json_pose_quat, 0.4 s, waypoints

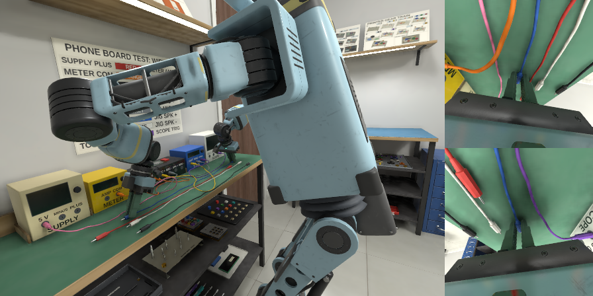R 432 -319 815, -1 -43 -91, 100 -2 0, 11. L 436 324 815, 3 42 -91, -100 5 0, 11. Base. Camera -157 659 1143, 54 -81 -22, -84 -54 -6
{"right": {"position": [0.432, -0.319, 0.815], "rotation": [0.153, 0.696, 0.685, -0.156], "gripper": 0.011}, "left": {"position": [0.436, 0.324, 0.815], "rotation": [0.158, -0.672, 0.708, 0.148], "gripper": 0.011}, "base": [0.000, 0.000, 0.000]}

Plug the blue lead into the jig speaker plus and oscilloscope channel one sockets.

{"right": {"position": [0.436, -0.293, 0.846], "rotation": [0.164, 0.641, 0.736, -0.143], "gripper": 0.000}, "left": {"position": [0.437, 0.277, 0.856], "rotation": [0.162, -0.626, 0.750, 0.138], "gripper": 0.000}}
